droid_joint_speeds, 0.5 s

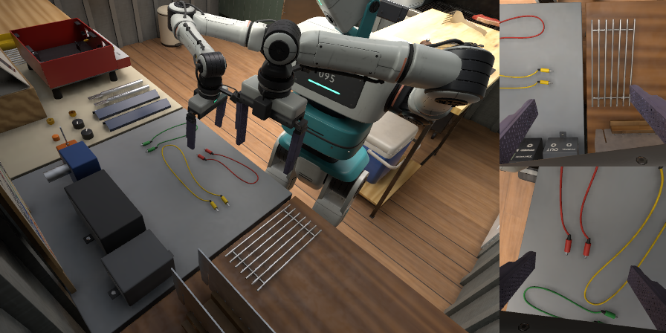R joints 101 63 -98 130 93 -96 151, 338 -275 119, -2 -13 -99, 100 9 -3, 128. L joints 129 11 -107 81 -51 89 -116, 440 18 293, 0 0 -100, 0 100 0, 128. Torso joints 380. Base. Camera 895 289 775, -58 -39 -71, -63 77 9

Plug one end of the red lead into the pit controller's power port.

[0.12, -0.09, -0.15, 0.01, -0.06, -0.03, 0.13, 0.00, 0.00, 0.00, 0.00, 0.00, 0.00, 0.00, 0.00, 0.00, 0.001, 0.000, 0.000, 0.000]
